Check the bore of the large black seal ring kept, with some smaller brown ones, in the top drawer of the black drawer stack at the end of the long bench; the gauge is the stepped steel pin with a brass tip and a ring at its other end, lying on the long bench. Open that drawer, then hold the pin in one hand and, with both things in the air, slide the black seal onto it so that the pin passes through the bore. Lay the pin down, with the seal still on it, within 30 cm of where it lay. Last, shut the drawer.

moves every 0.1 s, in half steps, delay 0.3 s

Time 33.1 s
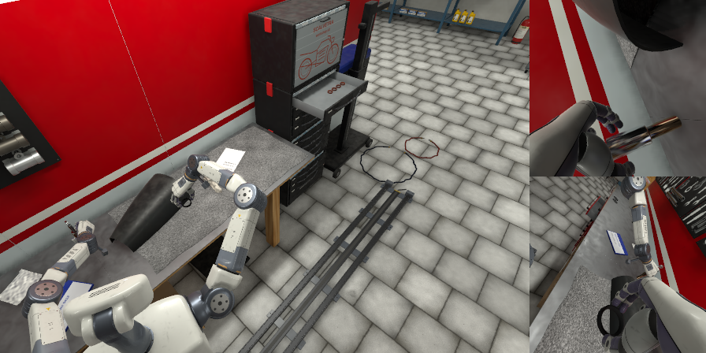C546 R395739453493599512415500448042t515518625i524577625m506574625r490541565l479539558e476684407 L251782442410543511488500401050t515486624i524421626m506421625r490460567l479461560e301724339

Lt500496500i500506500m500505500
Lt500496500i500506500m500505500
Lt500496500i500506500m500505500
Lt500496500i500507500m500505500
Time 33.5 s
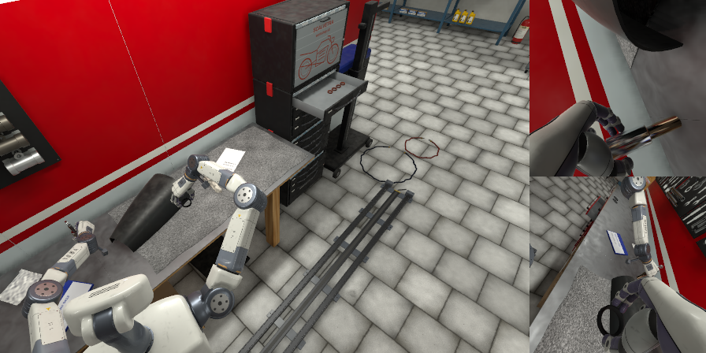C546 R395739453493599512415500448042t515518625i524577625m506574625r490541565l479539558e476684407 L251782442410543511488500401038t515480624i524428626m506427625r490460567l479461560e301724339

Lt499500500i500501500m500505500
Li500500499m500505500
Lt500492498i499506498m500502499r500500499l500500499
Lt501482496i499510498m500504498r500500497l500500497
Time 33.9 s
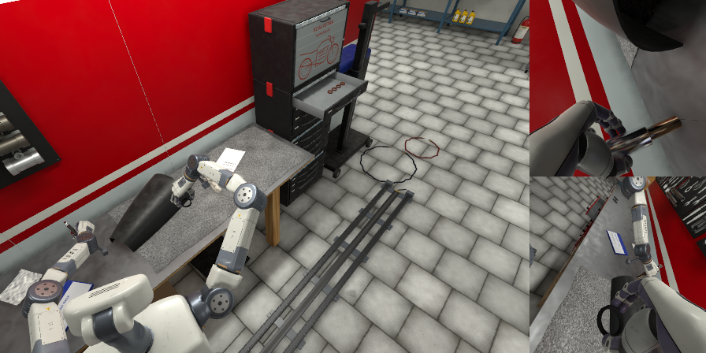C546 R395739453493599512415500448042t515518625i524577625m506574625r490541565l479539558e476684407 L251782442410543511488500401031t515478625i524433626m506433625r490460567l479461560e301724339

Lt502475493i498513497m500508496l501500497
Lm500509496r500500497
Li498514496m499510496r500500497l501499497
Lt502478494r500500497
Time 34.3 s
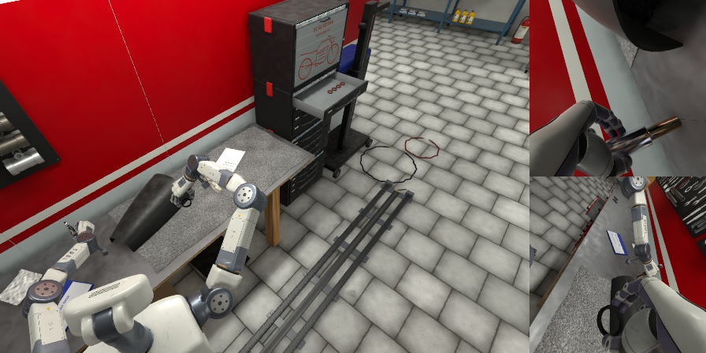C546 R395739453493599512415500448042t515518625i524577625m506574625r490541565l479539558e476684407 L251782442410543511488500401028t515477624i524434626m506434625r490460565l479461558e301724339

Lr500500497l500500498
Lr500500497l500500498
R501498498499500502500 L500496500
R510492489494504508500 L500480500r500499497l500499498
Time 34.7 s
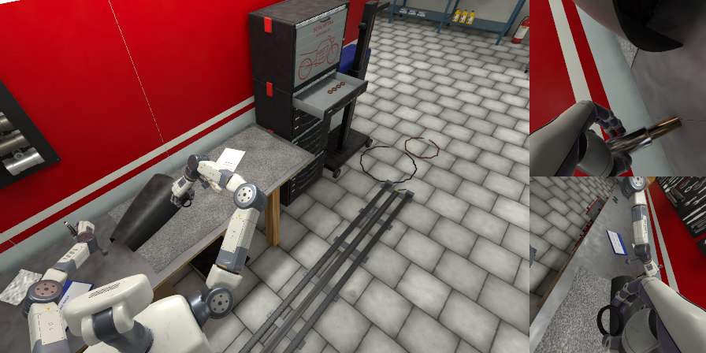C546 R395739453493599512415500448042t515518625i524577625m506574625r490541565l479539558e476684407 L251782442410543511488500401028t515477624i524434626m506434625r490460561l479460555e301724339

R519486480490508515500 L500456500
R526484475488510521500 L500420500
R527484473488510521500 L503394499r499499499l500499499
R526482475486510520500 L504384497
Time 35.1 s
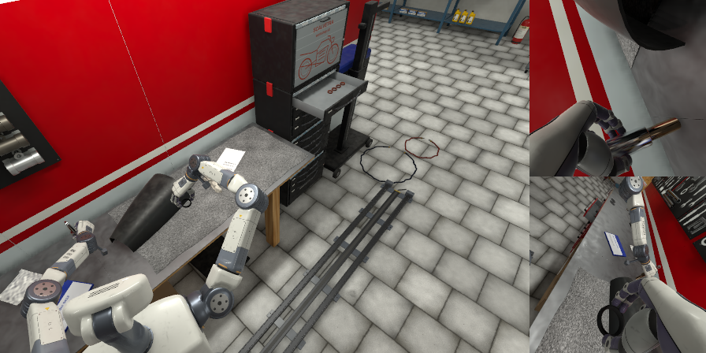C546 R396738451490599510414496449042t515518625i524577625m506574625r490541565l479539558e477685406 L251780442410543511488500401028t515477624i524434626m506434625r490459558l479459552e301723339

R523482476486510520500 L511394496500500496500
R523484476486510520500 L530420493501500485500r500498499
R524486474488510521500 L553442488503502475500
R524484474488510521500 L575464483505504467500
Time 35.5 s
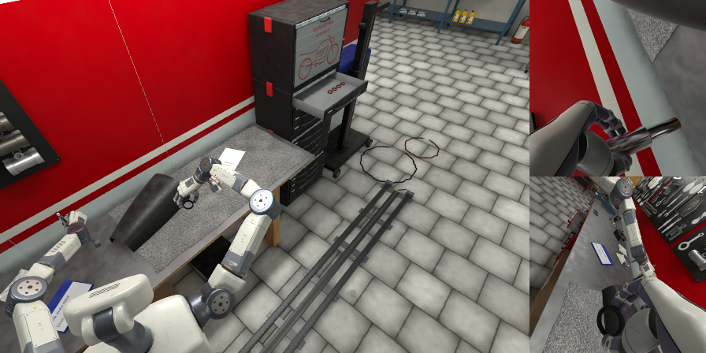C546 R401734446476597502412480457042t515518625i524577625m506574625r490541565l479539558e488689403 L252760442410543511488500401028t515477624i524434626m506434625r490458556l478458551e298711336

R524484474486510520500 L578472480505506462500
R524484474486510520500 L581478479504506460500
R524484474486510520500 L580480481504506460500
R524484474488510521500 L581482479504504460500
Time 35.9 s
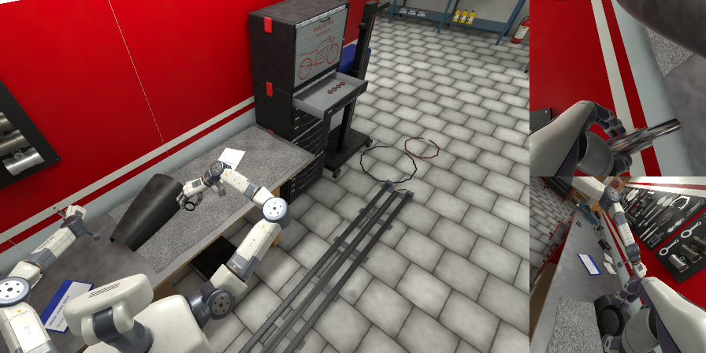C546 R405731441463593496413464465042t515518625i524577625m506574625r490541565l479539558e499696398 L263750440419558514486505401028t515477624i524434626m506434625r490457556l478458551e295699331

R524484474488510521500 L581480479504504460500
R524486474486510520500 L581480479504504460500
R521486475486508520500 L578480480504506460500
R521486475486508520500 L580482481504506460500
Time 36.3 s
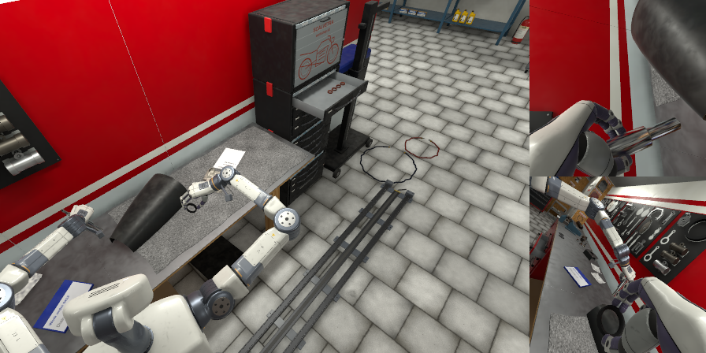C546 R409728435450586491417449475042t515518625i524577625m506574625r490541565l479539558e508705393 L280747436439577519485512402028t515477624i524434626m506434625r490457556l478458551e292694325

R522484473488510521500 L578482480506506461500
R524484474489510519500 L580482481504504460500
R524484474489510519500 L578482480504504460500
R524486474486510520500e516562463 L578484480504506460500
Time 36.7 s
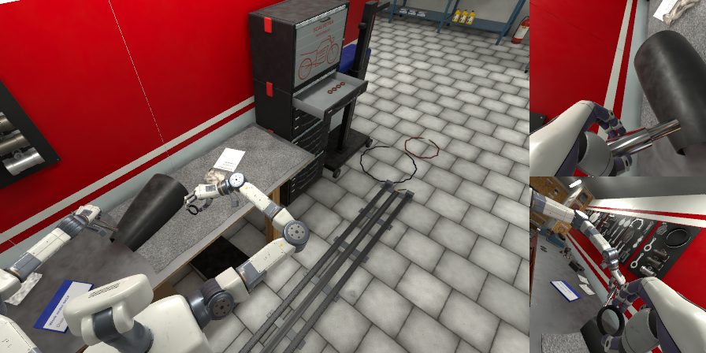C546 R413724430438577487424436486042t515518625i524577625m506574625r490541565l479539558e515717387 L297744433463590524485520403028t515477624i524434626m506434625r490457556l478458551e288692320

R522488473486510520500 L577484479504506460500
R522486473486510520500 L578482480504506460500
R522484473488510521500 L579484479504504460500
R524486474488510521500 L579486479506504461500
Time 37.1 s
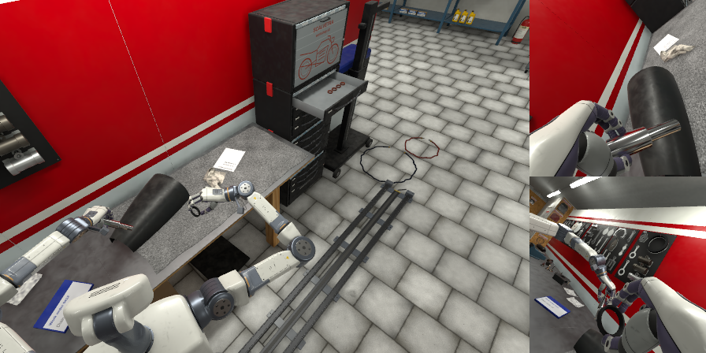C546 R417721425427567486433426498042t515518625i524577625m506574625r490541565l479539558e519731379 L314741429489595528488527404027t515477624i524434626m506434625r490457556l478458551e286693316

R522486473488508521500 L580486481506506461500
R522486473486510520500 L578484482504506460500
R520486472486510520500 L578486480504506460500
R515488474489508519500 L578486480504506460500
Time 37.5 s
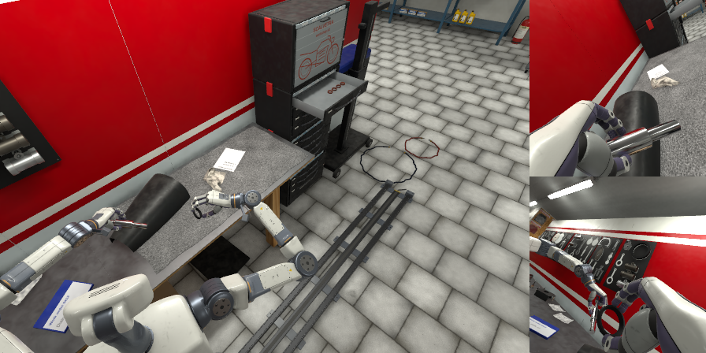C546 R421718420417555486444418509042t515518625i524577625m506574625r490541565l479539558e521743371 L331738425516594531493533406027t515477624i524435626m506434625r490457556l478458551e283696314

R509490478489506517500 L581486479504506460500
R496494485491506514500 L580486481504506460500
R483500489494506508500 L580488481506506461500
R468504493497504505500 L582490482506506461500
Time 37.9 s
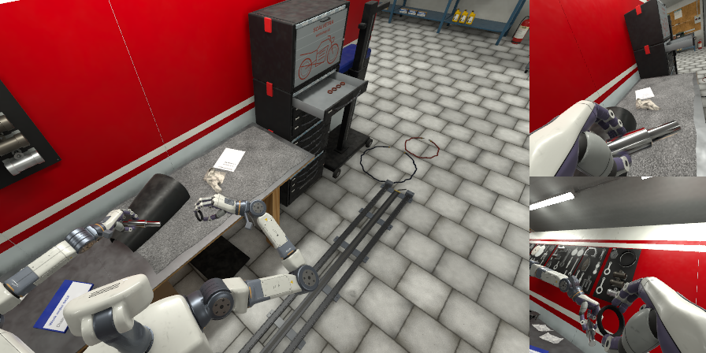C546 R424714415410542487456412519042t515518625i524577625m506574625r490541565l479539558e521753362 L348735422542585533499537407027t514477624i524435626m506434625r490457556l478458551e281701314

R457508497 L583490480504504460500
R453508501499500502500 L580490481504504460500
R454508504 L573490482505504462500
R471506504 L545492489503504475500
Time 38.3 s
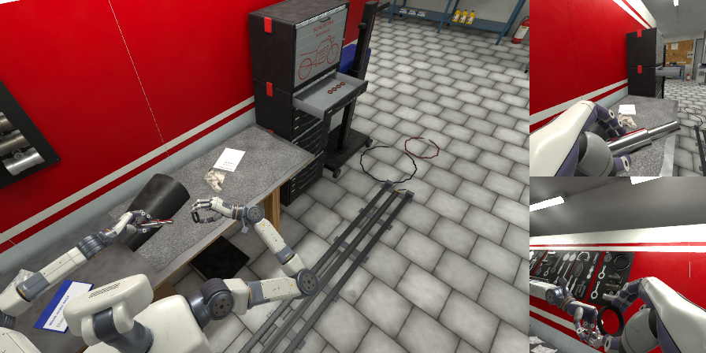C546 R420714413407536489462411524042t515518625i524577625m506574625r490541565l479539558e520756359 L365732418564569534506539408027t514477624i524435626m506434625r490457556l478458551e281711316

R489502499
hold
hold
R498502499500502500500
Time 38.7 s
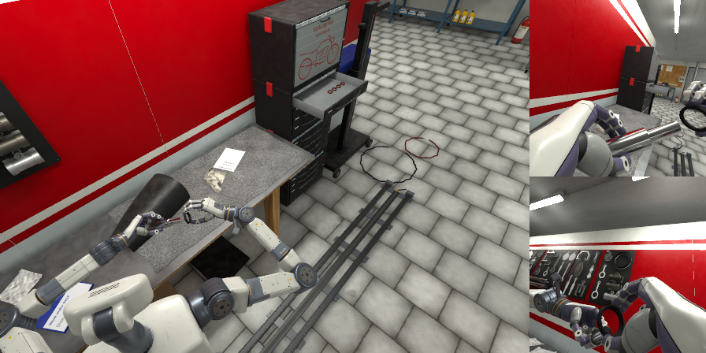C546 R413716413407536488462411525042t515518625i524577625m506574625r490541565l479539558e520754364 L378730415578553533512539409027t514477624i524435626m506434625r490457556l478458551e284729321

R486512502504508500500
R474522503506514501500 L500500500
R463526502506514501500
R456524503
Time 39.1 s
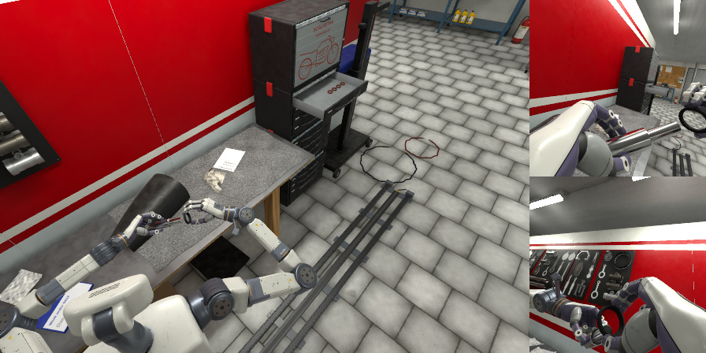C546 R413716413407536489463411525042t515518625i524577625m506574625r490541565l479539558e520754363 L378730415578553533512540409027t514477624i524435626m506434625r490457556l478458551e284729321

R451522505 Lt505478494i498514495m500509497
R451520505
R458516504
R470512501
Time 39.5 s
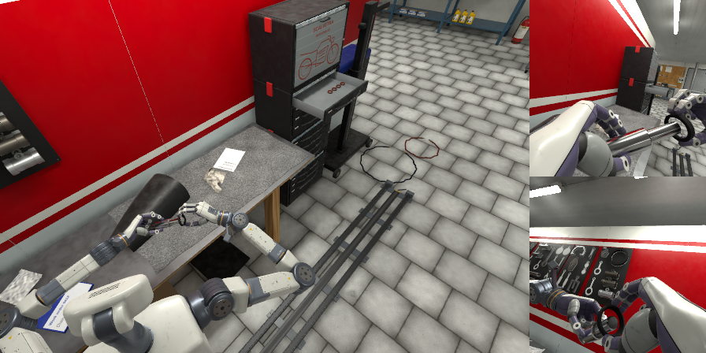C546 R405721414407536497465410524043t515518625i524577625m506574625r490541565l479539558e518756364 L378730415578553533512540409027t514477624i524435626m506434625r490457556l478458551e284729321

R485506499
Rm500499500
R500500500
hold
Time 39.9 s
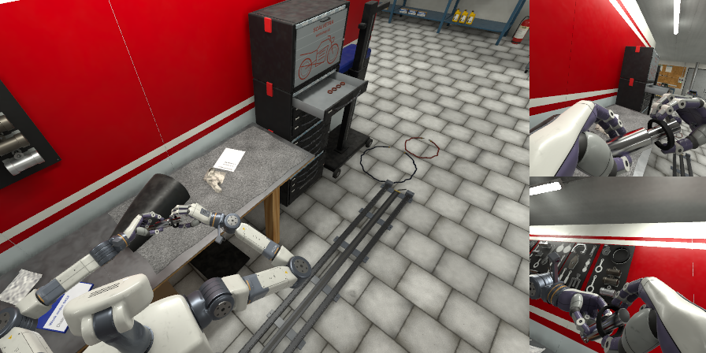C546 R397724415407536497465410524045t515516625i524577625m506575626r490541565l479539558e516755371 L378730415578553533512540409027t515477624i524435626m506434625r490457556l478458551e284729321

hold
hold
R492502503t500504499
R482506505498498499500
R478508505t500505499r500500499
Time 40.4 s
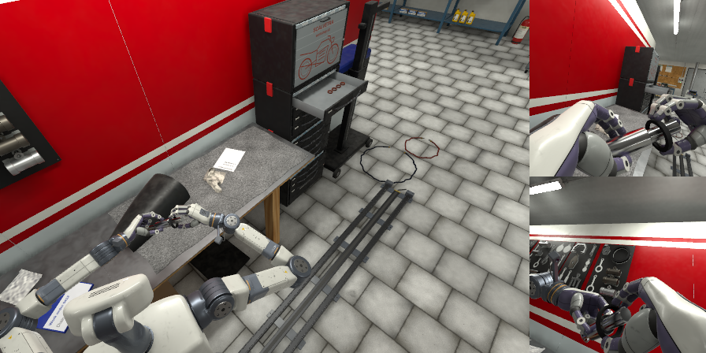C546 R397724415407536497465410524046t515515625i524578625m506575626r490541565l479539558e516755371 L378730415578553533512540409027t515477624i524435626m506434625r490457556l478458551e284729321

R479510503500498500500l500500499
R481508502t500506499r500500498
R482508500m500498499
R480508499l501500499
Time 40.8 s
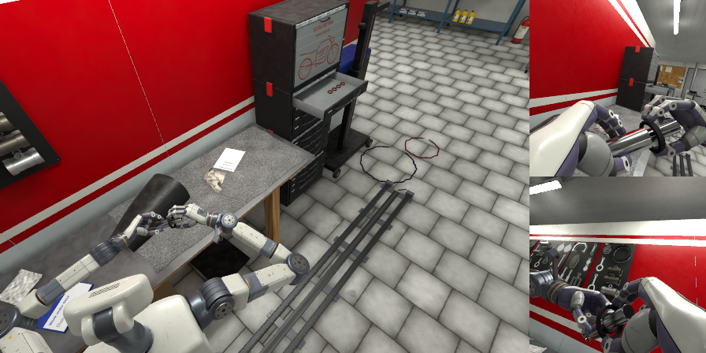C546 R394726416407536496464410525046t515515624i524578625m506575626r490541565l479539558e514755374 L378730415578553533512540409027t515477624i524435626m506434625r490457556l478458551e284729321

R480508499t500505500
R488504501
hold
R500500500
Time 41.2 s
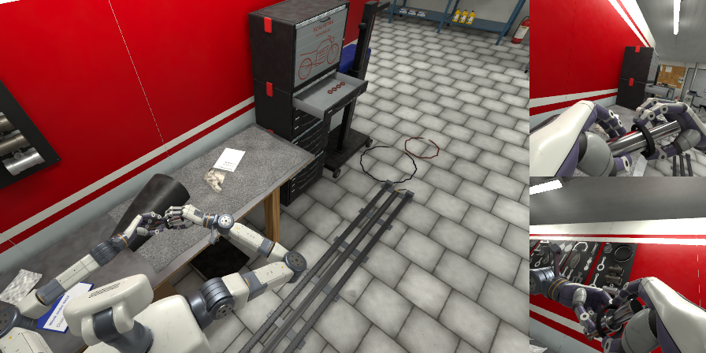C546 R390727416407536496464410524046t515516624i524578625m506576625r490541563l479539557e512756377 L378730415578553533512540409027t515477624i524435626m506434625r490457556l478458551e284729321

hold
hold
Rt500503500i500499500m500499500
Rt500500499i500499500m500499500
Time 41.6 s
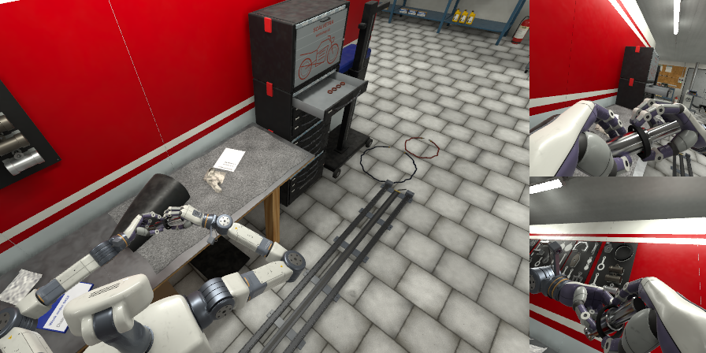C546 R389728416407536496464410524046t515516625i524578625m506576625r490541563l479539557e511756378 L378730415578553533512540409027t515477624i524435626m506434625r490457556l478458551e284729321

Rt500498500i500502500m500502500
Rt500496500i500505500m500505500
Rt500493500i500508500m500510500r500500501l500500501
Rt500495500i500505500m500508500r500500502l500500502
hold
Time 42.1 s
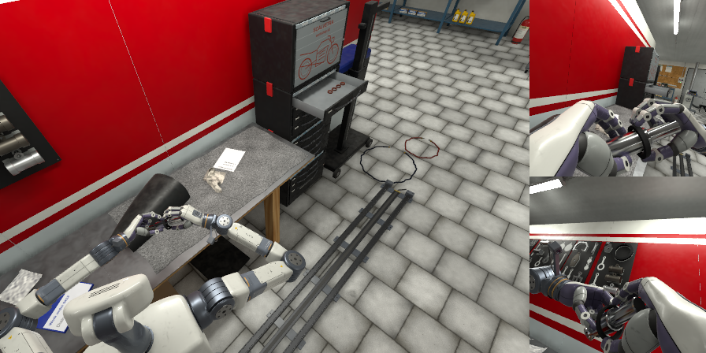C546 R389728416407536496464410524049t515514624i524579625m506577626r490541563l479539557e511756378 L378730415578553533512540409027t515477624i524435626m506434625r490457556l478458551e284729321

Rm500501500r500500502
Rl500500501
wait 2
R535484497
R571470495
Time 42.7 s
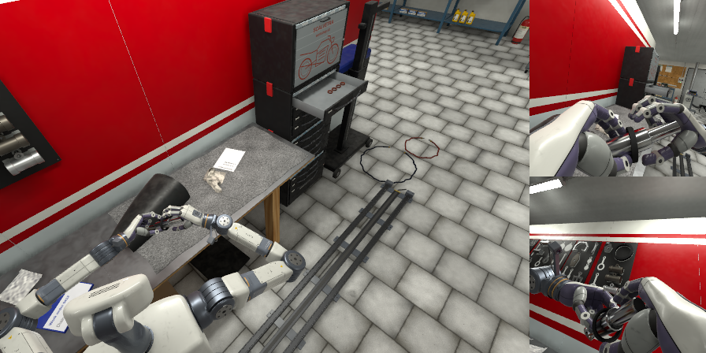C546 R389728416407536496464410524062t515508624i524585625m506586626r490540566l479539559e511756378 L378730415578553533512540409027t515477624i524435626m506434625r490457556l478458551e284729321

R593464492e539494434
R594464490t500505500i500495500m500495500
R596468491500502500500
R596476491501508498500t500505500i500495500m500495500 L493502501500498500500
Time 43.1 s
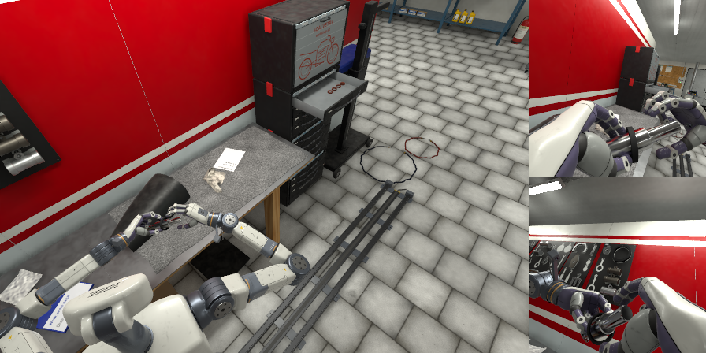C546 R397724416407536496464410524062t515508624i524585625m506586626r490541566l479539559e515755373 L378730415578553533512540409027t515477624i524435626m506435625r490457556l478458551e284729321

R606492487503516499500t500504500i500495500m500495500 L464512500496492500500
R613506482504524500500t500504500i500495500m500495500 L431526500493486501500
R617514479507528499500t500504500i500495500m500495500 L406536501490482502500
R615516478507530499500t500504500i500495500m500495500 L395540500488478501500e467494444
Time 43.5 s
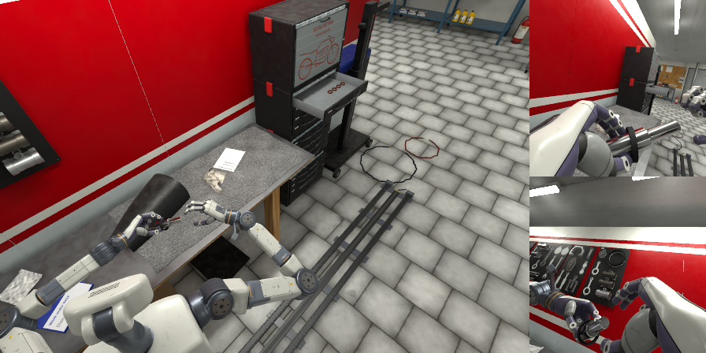C546 R416718414407536500465410525052t515513624i524580625m506580626r490541566l479539559e520756359 L377731416578553534513539409027t515477624i524435626m506435625r490457556l478458551e284729321

R614518480507530499500t500504500i500495500m500494500 L392542503487478500500e471494446
R615518483505530498500t500504500i500495500m500494500 L392542503487478500500e474496448
R617518483505530498500t500504500i500494500m500494500 L394542504488478501500e479500452
R617518483507530499500t500505500i500494500m500494500 L393542501488476501500
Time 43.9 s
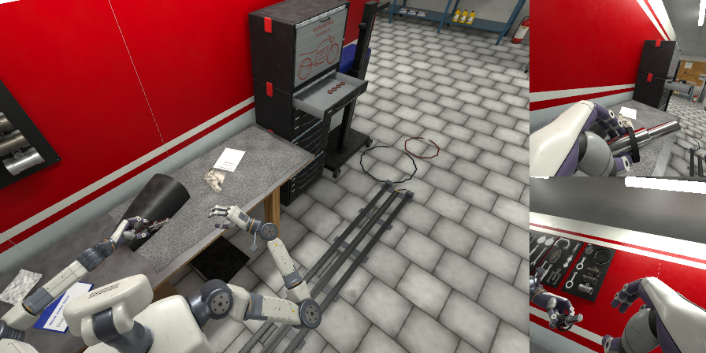C546 R440721411409536520470409528040t515518624i524573625m506573626r490541566l479539559e520764335 L358738416573556540525533409027t515477624i524435626m506435625r490457556l478458551e278730312

R615518483507530499500t500505500i500494500m500494500 L393542501487476500500
R613518482505530498500t500505500i500494500m500494500e463520444 L392540503487478500500
R615520483505530498500t500505500i500494500m500494500e465518452 L394542504488478503500
R613518482507530499500t500505500i499494500m500494500 L395542505488478503500
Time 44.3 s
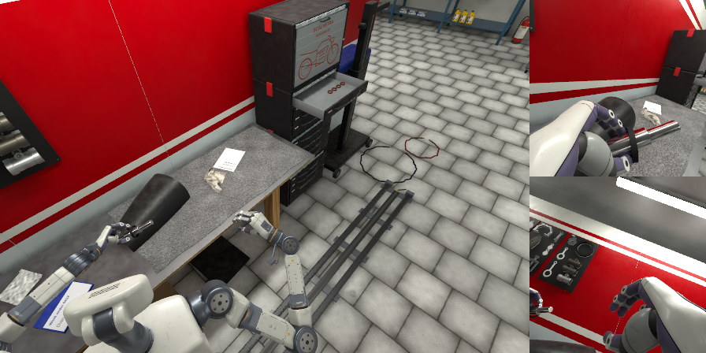C546 R463724409415535540475408529027t515523625i524566626m506565626r490541566l479539559e514769316 L336747416566560546539525411027t515477624i524435626m506435625r490457556l478458551e274730302

R613518482507530499500t500505500i499494500m500494500 L394542504488478501500
R613518484505530498500t500505500i500494500m500494500 L394540502488478501500
R613518484505530498500t500506500i500494500m500494500 L393540501488478501500
R613518484505530498500t500506500i500495500 L394540504487476500500
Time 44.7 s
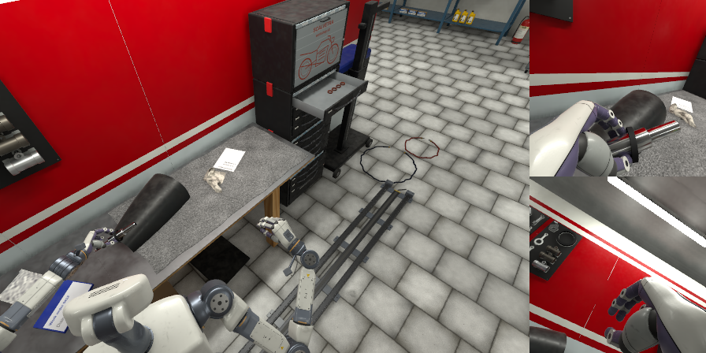C546 R486728406426534558481407530014t515529625i524558626m506558626r490541566l479539559e508772305 L315756417558565550552518416027t515477624i524435626m506435625r490457556l478458551e272729295

R614518484507530499500t500506499m500497499e490510497 L394542504488476501500e500494500
R614518484508530497500t500506499i500498499e494510504 L394542504488478503500e500494504
R613518484505530498500t500505500e497508507 L394540504488478503500e502498510
R612518485505530498500e501502507 L394538504488478501500e504502515
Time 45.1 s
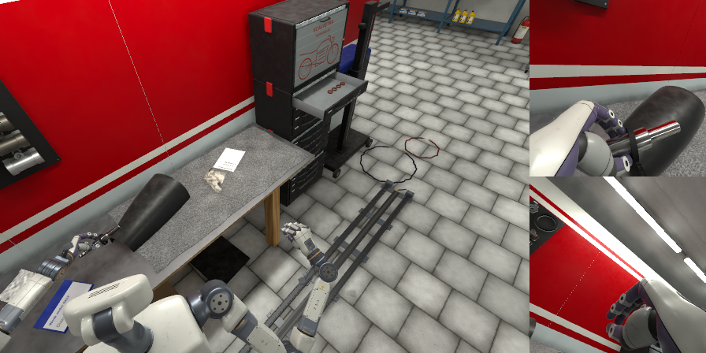C546 R510732403441532574486406530000t515536625i524552626m506551626r490541566l479539559e505773301 L293764418550569552564511424027t515477624i524435626m506435625r490457556l478458551e271729292

R612518485505532498500t500501500e505502512 L394542504488476501500
R612518485507532499500t500506498i499496499m500497499r500500499 L394542504488476501500
R612518485507532499500t501513495i498493498m500494497r500500497l500500498 L394540504487476500500
R612518485505530498500t501513494i498493497m500493496l501500497 L398540504488478501500
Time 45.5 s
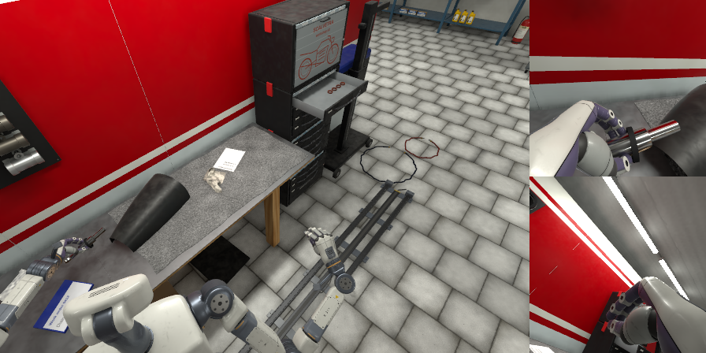C546 R533735401458529586491404528000t515540625i524551625m506551625r490541566l479539559e504775302 L271773419541574553575506434027t515477624i524435626m506435625r490457556l478458551e271728294

R612518485505530498500t500504499i499498499m500498499r500500497 L410546503490480502500
R612518485505532498500t500502499r500500497l501501498 L428552503492484503500
R612518485507532499500m499499500l500500498 L454562502495490502500
R604518488505530498500t500503499r499501498l500501498 L477566502497494501500
